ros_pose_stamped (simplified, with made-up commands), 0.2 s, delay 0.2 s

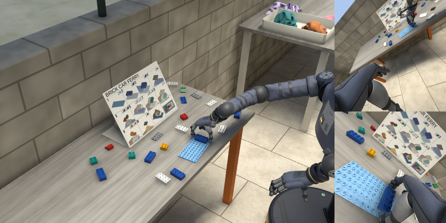R 672 -58 26, 0 0 -100, 90 -44 0, 79, tips 14 -1 124, 24 93 125, 7 93 125, -10 41 62, -22 39 56. L 360 420 164, 0 0 -100, -94 34 0, 96, tips 15 12 123, 21 -106 124, 4 -106 125, -13 -107 122, -28 -104 102. Base. Camera 736 1373 1177, 6 -82 -57, -100 -8 0
right_pose: {position: {x: 0.6723, y: -0.0580, z: 0.0264}, orientation: {x: 0.849, y: 0.529, z: 0.002, w: 0.000}}
right_gripper: {position: 0.0787}
right_thumb: {thumb_x: 0.0145, thumb_y: -0.0005, thumb_z: 0.1241}
right_index: {index_x: 0.0241, index_y: 0.0932, index_z: 0.1254}
right_middle: {middle_x: 0.0065, middle_y: 0.0932, middle_z: 0.1251}
right_ring: {ring_x: -0.0103, ring_y: 0.0410, ring_z: 0.0622}
right_little: {little_x: -0.0215, little_y: 0.0394, little_z: 0.0564}
left_pose: {position: {x: 0.3598, y: 0.4200, z: 0.1642}, orientation: {x: -0.573, y: 0.820, z: -0.001, w: 0.002}}
left_gripper: {position: 0.0960}
left_thumb: {thumb_x: 0.0151, thumb_y: 0.0120, thumb_z: 0.1231}
left_index: {index_x: 0.0211, index_y: -0.1057, index_z: 0.1242}
left_middle: {middle_x: 0.0040, middle_y: -0.1062, middle_z: 0.1253}
left_ring: {ring_x: -0.0125, ring_y: -0.1069, ring_z: 0.1215}
left_little: {little_x: -0.0281, little_y: -0.1044, little_z: 0.1022}
base: {forward: 0.0000, left: 0.0000, turn_left: 0.000}

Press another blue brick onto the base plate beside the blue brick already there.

right_pose: {position: {x: 0.6719, y: -0.0579, z: 0.0299}, orientation: {x: 0.849, y: 0.529, z: 0.002, w: 0.000}}
right_gripper: {position: 0.0766}
right_thumb: {thumb_x: 0.0145, thumb_y: 0.0009, thumb_z: 0.1239}
right_index: {index_x: 0.0241, index_y: 0.0926, index_z: 0.1254}
right_middle: {middle_x: 0.0065, middle_y: 0.0925, middle_z: 0.1251}
right_ring: {ring_x: -0.0103, ring_y: 0.0412, ring_z: 0.0641}
right_little: {little_x: -0.0215, little_y: 0.0394, little_z: 0.0584}
left_pose: {position: {x: 0.3598, y: 0.4200, z: 0.1640}, orientation: {x: -0.573, y: 0.820, z: 0.000, w: 0.002}}
